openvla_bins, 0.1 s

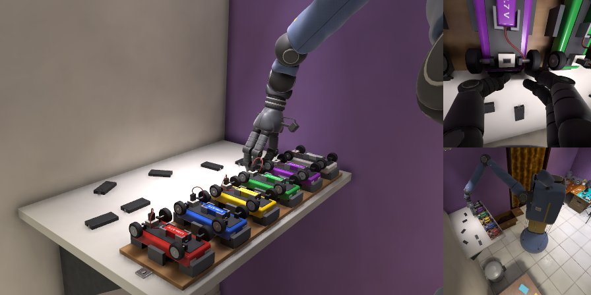R 109 58 1117, -23 96 16, -60 -1 -80, 25, tips 0 -24 177, 15 23 178, -15 23 178. Base. Camera 1231, 3 -95 -31

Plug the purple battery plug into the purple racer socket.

128 128 128 128 128 128 34 128 132 128 128 124 128 128 124 128 128 128 128
